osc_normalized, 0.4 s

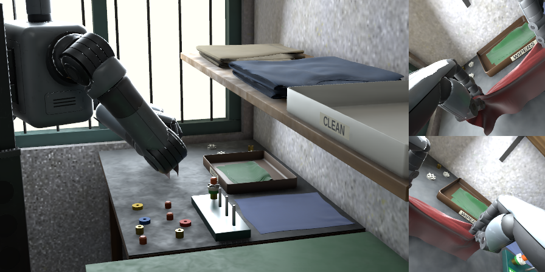R 428 32 120, 19 -6 -98, 93 -32 20, 0, tips 11 47 119, 24 48 124, 6 62 124, -13 49 121. L 477 184 110, 19 -7 -98, -93 32 -20, 0, tips 17 -34 122, 23 -47 124, 6 -47 124, -13 -48 121. Base. Camera -483 -1568 633, 53 81 -26, 84 -55 -1

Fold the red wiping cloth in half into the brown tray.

[-0.014, -0.242, -0.011, 0.003, -0.005, 0.002, 1.00, 0.000, 0.000, 0.000, 0.000, 0.000, 0.000, 0.000, 0.000, 0.000, 0.000, 0.000, 0.000, -0.015, -0.243, -0.011, 0.000, 0.000, 0.000, 1.00, 0.000, 0.000, 0.000, 0.000, 0.000, 0.000, 0.000, 0.000, 0.000, 0.000, 0.000, 0.000, 0.000, 0.000, 0.000]
